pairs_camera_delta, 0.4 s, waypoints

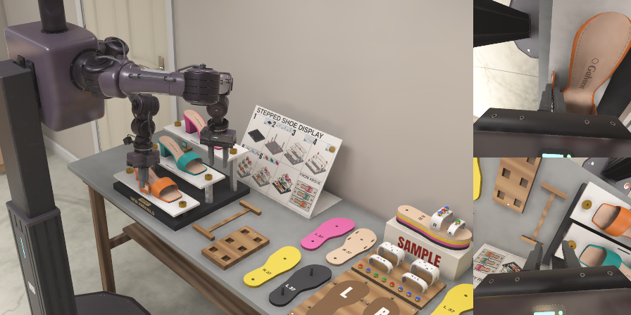R -61 18 1832, -1 88 48, -96 -14 24, 36. L -330 95 1945, -4 96 27, 72 -16 68, 2. Base. Camera 1106, 1 -88 -48

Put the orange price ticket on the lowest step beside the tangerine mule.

R: position x=+1 y=+0 z=+0 rotation rx=-0.1 ry=+0.0 rz=+0.0 | L: position x=-2 y=+9 z=-2 rotation rx=+11.1 ry=+1.0 rz=-1.3 grip=-2 | base forward=+0 left=+0 turn_left=+0.0
